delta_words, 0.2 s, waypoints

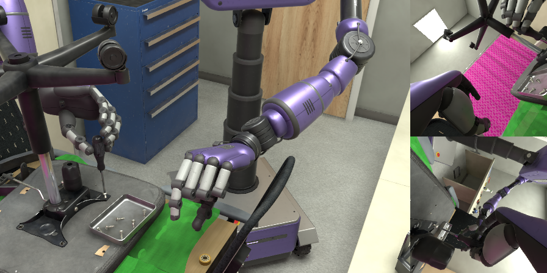R -287 687 1077, 46 27 -84, 88 -5 47, 26, tips 26 55 218, 37 107 219, 7 108 219, -21 102 213, -48 106 191. L -25 760 866, -33 66 -68, 53 72 44, 45, tips 27 -33 218, 27 -131 220, 11 -76 130, -17 -70 116, -37 -68 104. Camera 1605, 1 52 86, 100 -2 0

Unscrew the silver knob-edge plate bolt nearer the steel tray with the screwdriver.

R right 1 up 6 near 1 cw 4 close 15t505527492i499480493m501493497 L right 0t500500500i500500500m500500500r500499500l500500500
